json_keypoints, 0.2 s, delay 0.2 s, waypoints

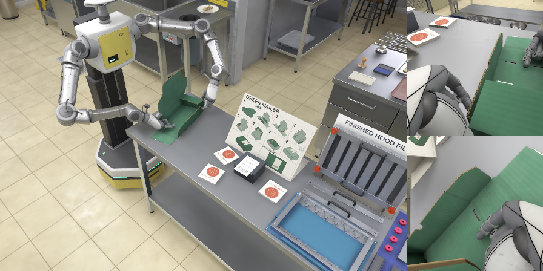R 589 -22 44, -8 97 -21, 76 -8 -65, 60, tips 10 -2 134, 16 100 136, 7 47 80, -11 43 71. L 651 188 49, -40 -28 -88, -74 66 13, 24, tips 15 -23 122, 17 -79 123, 7 -47 80, -11 -44 71. Base. Camera 1723 -945 1245, -50 54 -68, 73 68 -1
{"right": {"points": [598.6, -138.4, 69.7, 558.8, -18.4, 70.0, 619.1, -24.6, 18.5], "thumb": [10.0, -2.3, 133.6], "index": [16.2, 99.8, 135.6], "middle": [6.9, 47.1, 80.0], "ring": [-10.8, 42.5, 71.1]}, "left": {"points": [698.8, 221.0, 154.2, 634.9, 202.1, 52.0, 667.5, 173.1, 46.5], "thumb": [15.2, -23.0, 121.8], "index": [16.7, -79.2, 123.4], "middle": [6.7, -46.9, 79.9], "ring": [-10.7, -43.7, 71.2]}, "base": [0.0, 0.0, 0.000]}

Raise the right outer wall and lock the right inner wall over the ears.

{"right": {"points": [597.0, -141.0, 49.5, 555.3, -20.8, 55.2, 617.1, -27.0, -3.6], "thumb": [9.9, 0.3, 133.8], "index": [5.0, 116.9, 127.8], "middle": [6.9, 47.1, 80.1], "ring": [-10.4, 45.9, 74.6]}, "left": {"points": [699.4, 220.0, 152.9, 635.7, 200.3, 50.8, 667.5, 171.7, 45.6], "thumb": [15.1, -23.4, 121.8], "index": [17.6, -77.5, 122.5], "middle": [6.7, -46.9, 80.0], "ring": [-10.7, -43.5, 70.6]}, "base": [-0.1, 0.0, 0.001]}
